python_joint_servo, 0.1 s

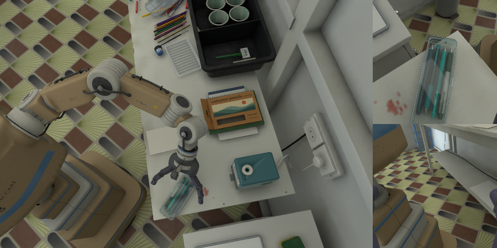R joints 64 32 -52 78 -83 48 122, 342 -80 42, -45 87 -19, 89 41 -21, 126, tips 0 -74 146, 0 74 147. L joints -49 143 12 63 27 66 -165, 534 321 97, 15 -66 -74, -97 -23 0, 126, tips 0 82 142, 0 -81 142. Torso joints 374. Camera 658 298 917, -26 26 -93, 82 57 -7
right.servo_j([1.124, 0.562, -0.914, 1.366, -1.456, 0.841, 2.128])
right.gripper.move(0.126)
right.move_thumb(0.000, -0.074, 0.146)
right.move_index(0.000, 0.074, 0.147)
left.servo_j([-0.860, 2.498, 0.207, 1.108, 0.464, 1.144, -2.880])
left.gripper.move(0.126)
left.move_thumb(0.000, 0.082, 0.142)
left.move_index(0.000, -0.081, 0.142)
torso.move(0.374)

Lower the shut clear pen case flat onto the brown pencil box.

right.servo_j([1.124, 0.562, -0.915, 1.365, -1.456, 0.841, 2.128])
left.servo_j([-0.877, 2.496, 0.203, 1.109, 0.470, 1.129, -2.889])
left.move_thumb(0.000, 0.067, 0.146)
left.move_index(0.000, -0.072, 0.147)
